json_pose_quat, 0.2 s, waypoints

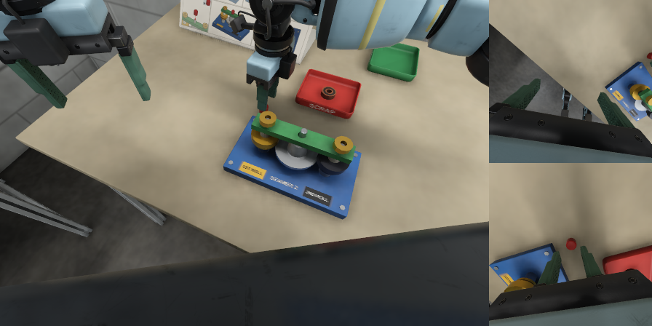R 572 -107 47, -1 -1 -100, 80 -60 0, 38. L 469 165 185, 0 0 -100, 0 -100 0, 110. Camera 202 -8 408, 50 -6 -86, -13 -99 0
{"right": {"position": [0.572, -0.107, 0.047], "rotation": [0.002, 0.894, 0.447, -0.007], "gripper": 0.038}, "left": {"position": [0.469, 0.165, 0.185], "rotation": [0.000, -1.000, 0.000, 0.000], "gripper": 0.110}}

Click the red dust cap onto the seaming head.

{"right": {"position": [0.578, -0.104, 0.043], "rotation": [0.006, 0.876, 0.482, -0.004]}, "left": {"position": [0.469, 0.164, 0.185]}}
